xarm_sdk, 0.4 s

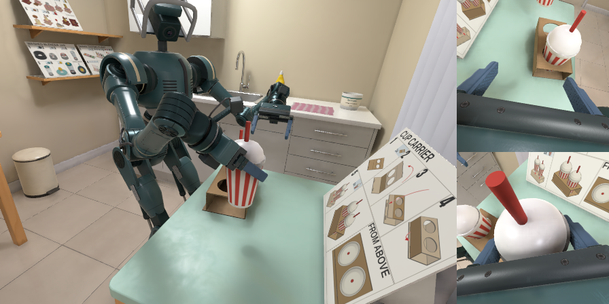R 620 -314 182, 39 69 -61, 87 -49 0, 90. L 538 11 160, 21 -78 -59, -97 -25 -1, 110. Base. Camera 821 -746 416, -47 79 -40, 84 53 7
right.set_servo_cartesian([620.4, -313.5, 181.9, 179.5, -52.4, 60.7])
right.set_gripper_position(695)
left.set_servo_cartesian([538.0, 10.7, 160.1, -179.1, -53.9, -76.4])
left.set_gripper_position(850)
base.move(0.0, 0.0, 0.0)

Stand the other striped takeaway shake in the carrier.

right.set_servo_cartesian([559.9, -245.6, 178.4, 179.7, -52.7, 75.9])
right.set_gripper_position(620)
left.set_servo_cartesian([537.7, 10.6, 160.5, -178.9, -53.9, -76.6])
base.move(-0.1, -0.1, 0.0)
